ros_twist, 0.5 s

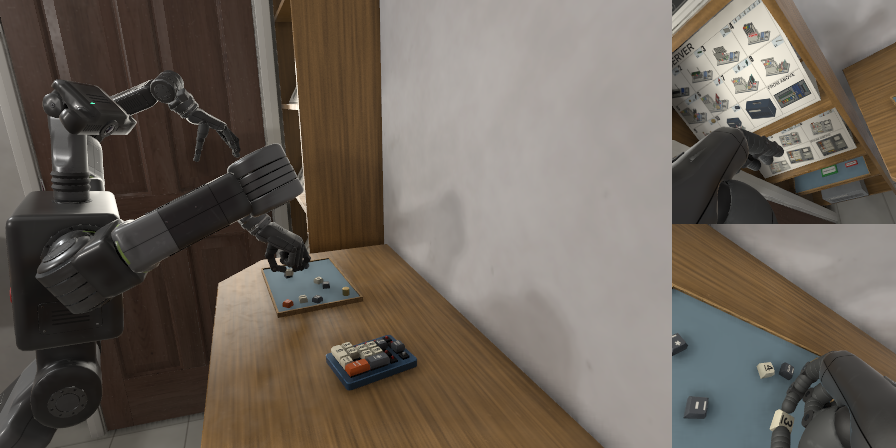R 460 -81 48, 0 0 -100, 87 -50 0, 5, tips 17 32 107, 18 61 108, 7 44 64, -10 41 57, -21 40 52. L 407 276 309, 0 0 -100, -100 0 0, 96, tips 15 12 123, 21 -106 124, 4 -106 125, -13 -107 122, -28 -104 102. Base. Camera 118 -959 451, 46 84 -29, 87 -49 -5

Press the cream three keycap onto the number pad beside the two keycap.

right_twist: {linear: {x: -0.022, y: -0.238, z: 0.020}, angular: {x: 0.00, y: 0.00, z: 1.32}}
right_gripper: {position: 0.000}
right_thumb: {thumb_x: 0.000, thumb_y: 0.000, thumb_z: 0.000}
right_index: {index_x: 0.000, index_y: 0.000, index_z: 0.000}
right_middle: {middle_x: 0.000, middle_y: 0.000, middle_z: 0.000}
right_ring: {ring_x: 0.000, ring_y: 0.000, ring_z: 0.000}
right_little: {little_x: 0.000, little_y: 0.000, little_z: 0.000}
left_twist: {linear: {x: -0.001, y: -0.004, z: 0.001}, angular: {x: 0.00, y: 0.00, z: 0.00}}
left_gripper: {position: 0.096}
left_thumb: {thumb_x: 0.000, thumb_y: 0.000, thumb_z: 0.000}
left_index: {index_x: 0.000, index_y: 0.000, index_z: 0.000}
left_middle: {middle_x: 0.000, middle_y: 0.000, middle_z: 0.000}
left_ring: {ring_x: 0.000, ring_y: 0.000, ring_z: 0.000}
left_little: {little_x: 0.000, little_y: 0.000, little_z: 0.000}
cmd_vel: {linear: {x: 0.000, y: 0.000}, angular: {z: 0.000}}
